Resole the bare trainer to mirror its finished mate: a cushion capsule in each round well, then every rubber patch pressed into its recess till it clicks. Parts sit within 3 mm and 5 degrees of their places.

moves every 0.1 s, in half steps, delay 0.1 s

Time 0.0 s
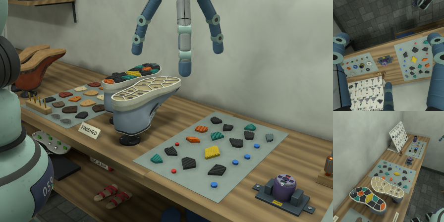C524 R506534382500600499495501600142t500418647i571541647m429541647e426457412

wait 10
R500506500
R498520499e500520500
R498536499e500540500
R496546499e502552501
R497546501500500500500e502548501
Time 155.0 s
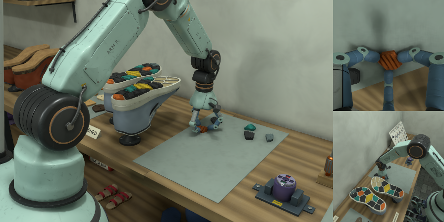C524 R533635509500600500401500514035t500474633i523513633m478513633e489514460

R500492500
R500482500500502500500
R500468500500510500500
R501456498500524500500
R499444497500546500500
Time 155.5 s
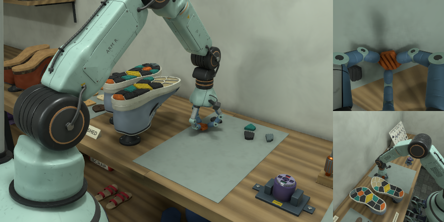C524 R533630509500600500402500519033t500474632i521512632m479512632e487511458

R498438499499564502500
R496434499500572500500
R494434501500576500500
R489436502499576502500
R485438504499576502500
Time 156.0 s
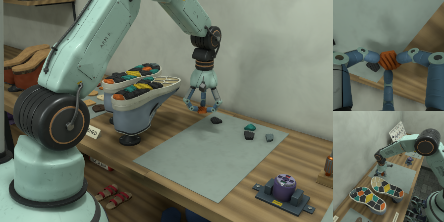C524 R532613509500600501432500573033t500474632i521512632m479512632e482503452

R479440505498576499500
R473440508498576499500
R466446511499576502500
R462452513499576502500
R456456516500576500500
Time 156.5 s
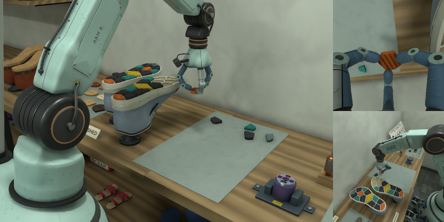C524 R525597511500600500497500600033t500474632i521512632m479512632e475497448

R450464517500576500500
R444470518500578500500
R443478520499576502500
R439484522499578502500
R439490522500576500500
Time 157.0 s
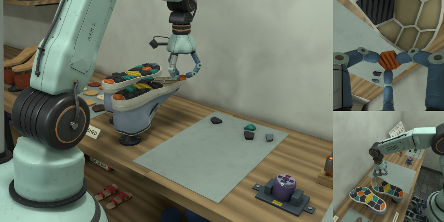C524 R512589515500600500558500582033t500474632i521512632m479512632e469494446

R439496522500570500500
R442502521502560501500
R452510518500544500500
R466514511500526500500i493497497
R480516508502514501500
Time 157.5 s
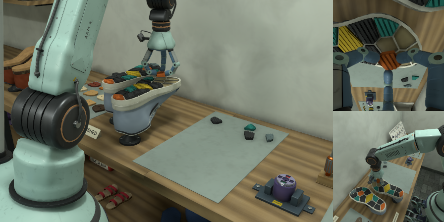C524 R495589522501600500594499534033t500474632i521512632m479512632e464493447

R491514503
R497508501
hold
hold
R500506500500498500500
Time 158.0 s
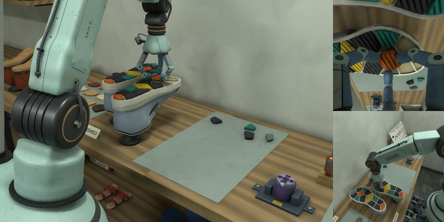C524 R493591522500600500595500530033t500474632i521512632m479512632e464493448

R502510501500496500500t500503498i496498498m505497498
R502512501
R500510500500498500500
R500508500
R500506500i497498498m504498498
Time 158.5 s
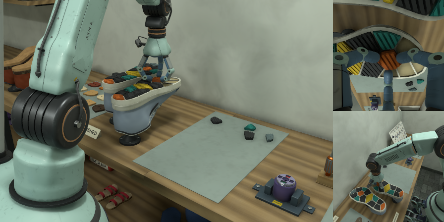C524 R493593522500600500595500532033t500474632i521512632m479512632e464494449

Rt500501499i499499499m501499499
Rt500499500i501501500m499501500
Rt500497500i502501500m498501500
Ri503502500m498501500
Rm498501500
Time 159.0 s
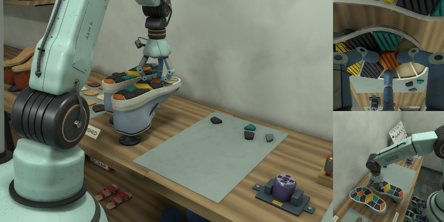C524 R494594522500600500595500532037t500472632i522513632m477513632e464494449

R500498500
R500494500
R500490500t500506501i496498501m504498501
R500490500
R500492500t500506500m504498500
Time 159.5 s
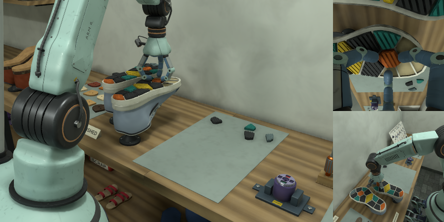C524 R494592522500600500595500532033t500476633i521513633m479512633e464493448

Rt500504500i496497500m505498500
R500496500i495497500m505497500
Rt500503500
R502498501t500503500i495497500m505497500
R502500501t500504500i495497500m505497500
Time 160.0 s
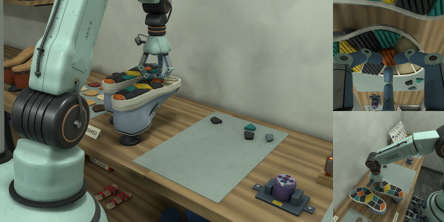C524 R494591522500600500595500532020t500481633i516509633m485509633e464493448

R502502501t500504500i495497500m505497500
R500504500t500504500i495497500m505497500
R500504500t500505500i495497500m505497500
R500506500t500505500i495497500m505497500
R502506501t500505499i495497499m505497499
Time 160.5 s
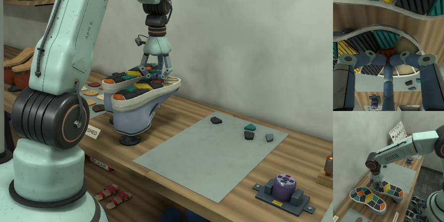C524 R494592523500600500595500532006t500487633i509505633m491505633e464494448

R502510501t500505499i495497499m504498499
R500512500t500505500
R498516499t500505500m503499499
R498524499t500501499i498499499m502500499
R500534500t500503497i494497496m506497496
